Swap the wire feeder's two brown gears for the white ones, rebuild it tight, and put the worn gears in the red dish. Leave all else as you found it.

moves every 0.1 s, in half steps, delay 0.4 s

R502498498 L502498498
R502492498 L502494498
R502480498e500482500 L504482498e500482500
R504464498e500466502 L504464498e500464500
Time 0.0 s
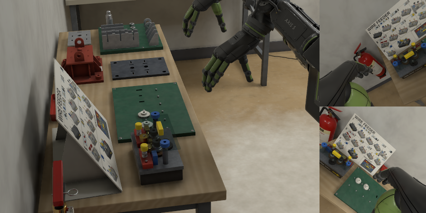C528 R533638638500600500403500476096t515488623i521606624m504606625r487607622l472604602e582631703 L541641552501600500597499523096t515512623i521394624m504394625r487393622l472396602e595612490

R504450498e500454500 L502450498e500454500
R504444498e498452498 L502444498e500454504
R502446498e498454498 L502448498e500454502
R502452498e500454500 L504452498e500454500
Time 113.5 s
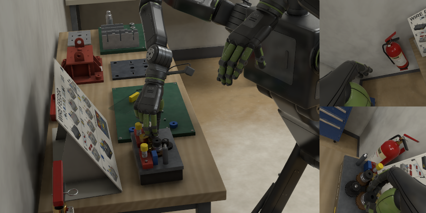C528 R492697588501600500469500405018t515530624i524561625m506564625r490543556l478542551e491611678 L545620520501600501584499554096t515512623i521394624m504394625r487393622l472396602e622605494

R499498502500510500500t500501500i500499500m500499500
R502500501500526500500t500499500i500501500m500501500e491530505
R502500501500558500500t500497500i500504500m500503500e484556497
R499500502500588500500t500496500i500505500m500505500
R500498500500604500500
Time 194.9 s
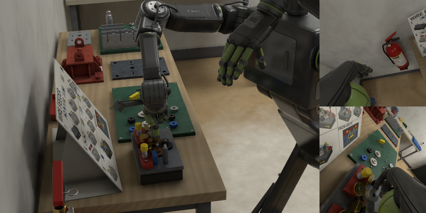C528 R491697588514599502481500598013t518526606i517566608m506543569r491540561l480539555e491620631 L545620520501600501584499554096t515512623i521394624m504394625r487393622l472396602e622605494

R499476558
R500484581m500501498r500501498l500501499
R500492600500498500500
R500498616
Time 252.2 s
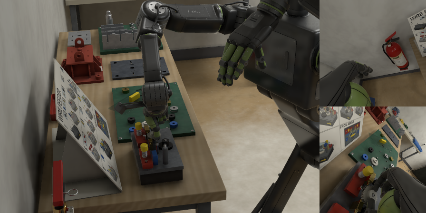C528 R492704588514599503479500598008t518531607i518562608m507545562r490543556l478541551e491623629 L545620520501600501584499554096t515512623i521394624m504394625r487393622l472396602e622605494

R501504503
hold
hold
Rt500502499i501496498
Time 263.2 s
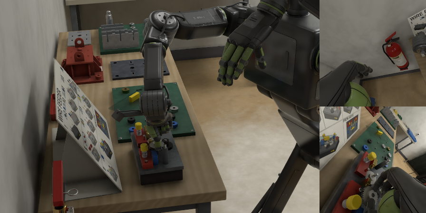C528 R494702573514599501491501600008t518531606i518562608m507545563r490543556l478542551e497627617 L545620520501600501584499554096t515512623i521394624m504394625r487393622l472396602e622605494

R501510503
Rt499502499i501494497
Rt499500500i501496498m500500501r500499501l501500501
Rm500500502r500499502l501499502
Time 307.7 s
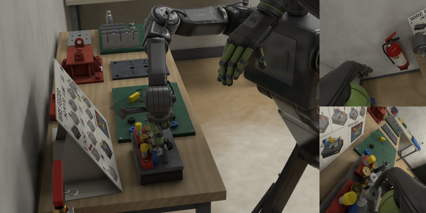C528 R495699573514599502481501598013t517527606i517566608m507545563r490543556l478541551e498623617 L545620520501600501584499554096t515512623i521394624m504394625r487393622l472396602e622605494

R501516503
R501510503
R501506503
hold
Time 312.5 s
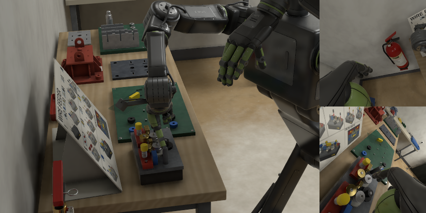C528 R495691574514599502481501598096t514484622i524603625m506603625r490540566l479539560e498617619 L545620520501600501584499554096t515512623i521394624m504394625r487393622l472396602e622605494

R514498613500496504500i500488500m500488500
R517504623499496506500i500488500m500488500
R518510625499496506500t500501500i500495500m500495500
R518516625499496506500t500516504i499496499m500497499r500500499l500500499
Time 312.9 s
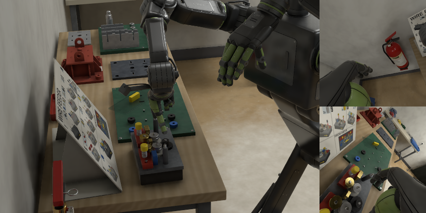C528 R496685587511599502480501598082t515488623i524586626m506586625r490540566l479539560e494609633 L545620520501600501584499554096t515512623i521394624m504394625r487393622l472396602e622605494

R517526623499496506500t500508501i500495500m500496500r499500500l500499500e495502598
R515538616500496504500t500513500l500500501e499512589
R515550602500496504500l500500501
R512558584500498504500t500508499i500499500
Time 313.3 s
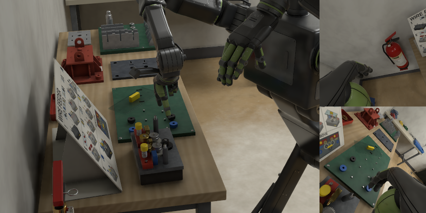C528 R499687613507600501477501597070t515489623i524574626m506574625r490540566l479539560e490607656 L545620520501600501584499554096t515512623i521394624m504394625r487393622l472396602e622605494

R509562559500498504500t500511500r501500500e490554539
R506560535t499513500e487558520
R503550519501498503500t499514500e489546504
R501534507t500506499i500497499m500497499e493534497
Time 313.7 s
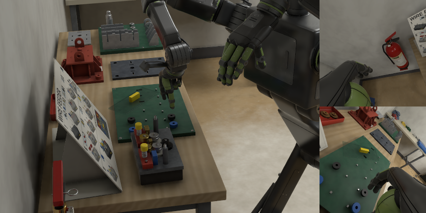C528 R502696636503600500474501596050t515504624i524569626m506570625r489540566l478539560e490611673 L545620520501600501584499554096t515512623i521394624m504394625r487393622l472396602e622605494

R503518503t502523495i499488497m500488496r500500498l501500498e496524500
Rt500504500i500501500m501500500r499500500l501500500
Rt501511498i499497499m500497499r500500499l500500499
Rt499493502i500507501m500507502r500500501l500500501
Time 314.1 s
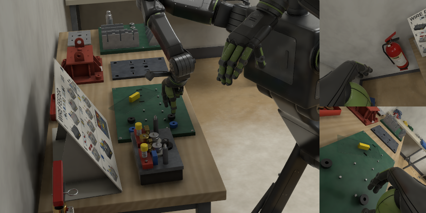C528 R503708643501600500472501596036t515519624i524569625m506570625r490540566l478539560e487622676 L545620520501600501584499554096t515512623i521394624m504394625r487393622l472396602e622605494

Ri500504501
hold
R501498498
hold
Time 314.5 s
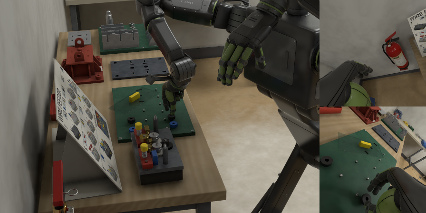C528 R503710643501600500472500596019t516530623i523564624m506565624r490540565l479539559e487623676 L545620520501600501584499554096t515512623i521394624m504394625r487393622l472396602e622605494

hold
R502498501
hold
hold
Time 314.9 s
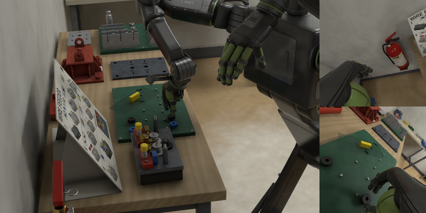C528 R503710643501600500472500596030t515524624i523569625m506569625r490540566l479539560e487623676 L545620520501600501584499554096t515512623i521394624m504394625r487393622l472396602e622605494

R502510501
R503524503
R503528503
R501524503e496524498
R502512501e498518499
Re499508502
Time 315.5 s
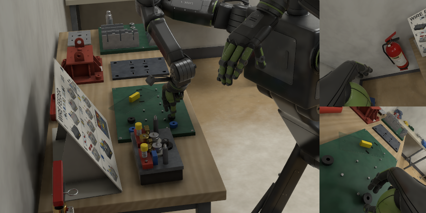C528 R503712643501600500472500596030t515524624i523569625m506569625r490540566l479539560e487624675 L545620520501600501584499554096t515512623i521394624m504394625r487393622l472396602e622605494

R502498501
hold
Rt500505500i500495500m500496500
hold
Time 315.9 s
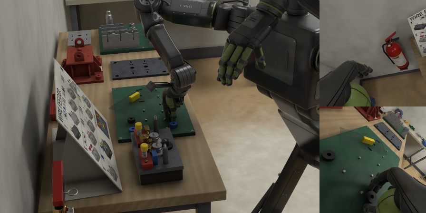C528 R503716643501600500472500596030t515524624i523569625m506569625r490540566l479539560e486628675 L545620520501600501584499554096t515512623i521394624m504394625r487393622l472396602e622605494

Rt500505500i500495500m500495500
Rt500504499i500498499m500498499
Rt502517495i499492497m500493497r500500498l500500498
Rt503529488i498486495m499487494r500500497
R501496503t504533485i498483494m499484493l501500497
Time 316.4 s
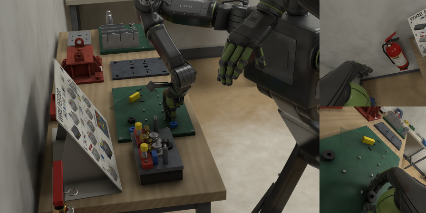C528 R503716643501600500472501596022t515528624i523565625m506566625r490540566l479539560e486628675 L545620520501600501584499554096t515512623i521394624m504394625r487393622l472396602e622605494

R501484503i498483494m499483493r500500497l501501497
R502466501500498500500t503530487r500500497
R503446499500488500500t503528488i497485494m500484493r500500497l500500498
R501432492500474500500t502524491i498487496m500487495r500500497l500500498
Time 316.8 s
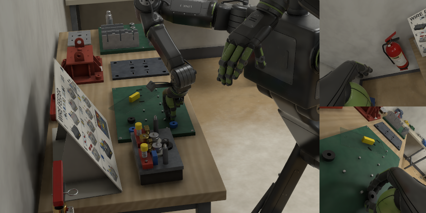C528 R503716643501600500472501596016t515533623i523563625m506565624r490540564l479539558e486628675 L545620520501600501584499554096t515512623i521394624m504394625r487393622l472396602e622605494

R498424475500458500500t502520493i498490497m500490496l500500498
R496420455500440500500t501516495i499492498m500492497r500501497l500501498
R492428429502422501500t501513496i499494498m500493497l500501498e509442465
R489440410502412501500t501510497i499495499m500495498l500501498e508448457
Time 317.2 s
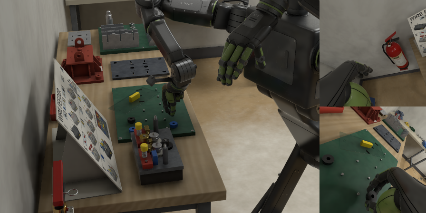C528 R503707642501600500467501594016t515532623i523562625m506564625r490540561l479540555e488622678 L545620520501600501584499554096t515512623i521394624m504394625r487393622l472396602e622605494

R488454397502402501500t501509497i499496499r499501498e507458464
R487466394500398500500t501511497i499495499m500494498l500501499e508472482
R486476391500394500500t501513496i499493498m500492497r499501499e507484494
R486482391500394500500t501515495i499492497r500502499e502496505
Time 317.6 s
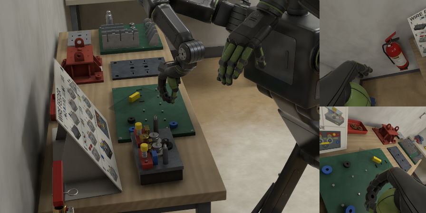C528 R502692631501600500426500567017t515531624i524562625m506565625r491541558l479541552e490611672 L545620520501600501584499554096t515512623i521394624m504394625r487393622l472396602e622605494

R486490387498394499500t501517495i499491497m499491497e499504506
R485496384498396499500t501516495i499492498
R483502388498406499500t502517495
R485510400498420499500
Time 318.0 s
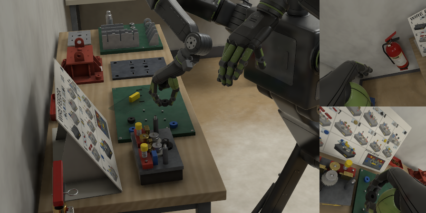C528 R499686608501600502400501498017t515531624i524562625m507565625r490542556l478542551e491606669 L545620520501600501584499554096t515512623i521394624m504394625r487393622l472396602e622605494

R488524421497438501500t502515496
R493536447496456500500t502513496i498493498m500492497
R496538474496472498500t501512497i498494498m500493498
R499532493498484499500t501510497i499496498m500495498e494514493
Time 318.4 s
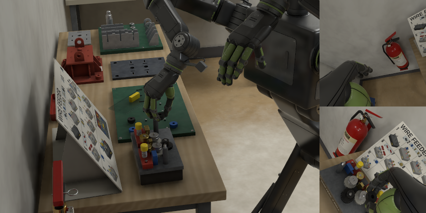C528 R496685583500600503426502432017t515531624i524562625m506564625r490543556l478542551e490609666 L545620520501600501584499554096t515512623i521394624m504394625r487393622l472396602e622605494

R500518500t501509497e496510494
Rt501508498i499496499e498504499
Rt501510497
Rt501516495i499493498m500492497
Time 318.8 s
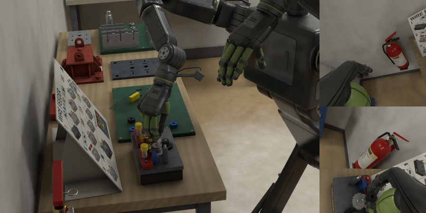C528 R494692573499600501450501414017t515531624i523562625m506564625r490543556l478542551e488613662 L545620520501600501584499554096t515512623i521394624m504394625r487393622l472396602e622605494

R501498503
R502502505498500499500t501515496
R502506505
R502508505
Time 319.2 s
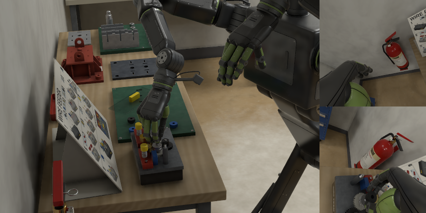C528 R494694573499600501451501413018t515530624i523562625m506564625r490543556l478542551e488614662 L545620520501600501584499554096t515512623i521394624m504394625r487393622l472396602e622605494

R501508503t502514496i499494498
R501506503t502513497m499493498
R502504501t501512497i499495499m500494498
Rt501511497
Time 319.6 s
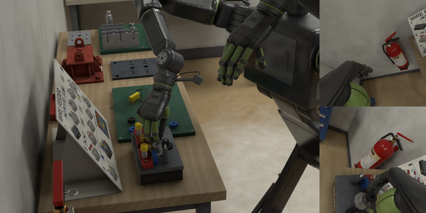C528 R495695573500600500451500413017t515531624i524561625m507564625r490543556l478542551e487615662 L545620520501600501584499554096t515512623i521394624m504394625r487393622l472396602e622605494

R501500503t501509497i499496499m500495498
Rt501507498i499497499m500496498
Rt500505499i499498499m500497499r500500501
Ri499497499m500496499r500499502l501499501
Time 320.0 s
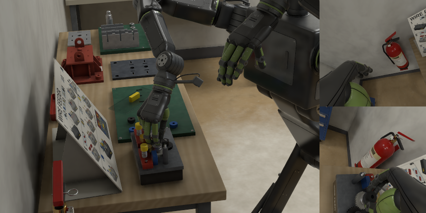C528 R494696573500600500451500413017t515531624i524562625m506564625r490543556l478542551e487616662 L545620520501600501584499554096t515512623i521394624m504394625r487393622l472396602e622605494

Rt501509498i499495499m499494498r500499501
R501500503500504500500t501510497
R502498501498512499500r500501499l500501499
R502500501500528500500t501508498
R502500501501548498500i500496499m500495498
R502500501501572498500t501507498
R500500500500594500500e507500414
